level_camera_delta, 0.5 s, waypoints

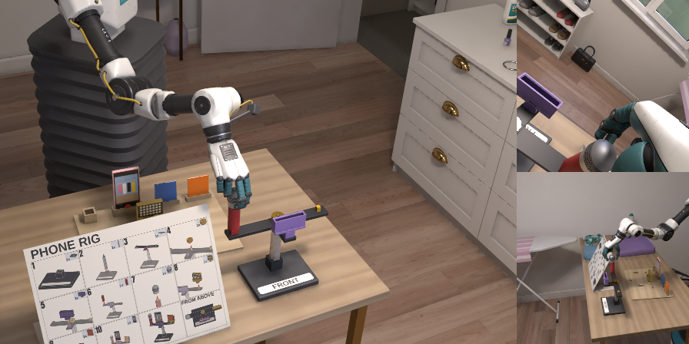R 2 1098 1439, -1 100 0, 47 0 -88, 43, tips 15 18 124, 24 76 126, 7 76 125, -10 41 63, -22 39 56. Base. Camera 1373, 3 58 81, 100 -5 0

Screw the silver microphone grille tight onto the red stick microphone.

R501499501500390499499t500500500i500499500m500500500r500500503l501500503 B500500500
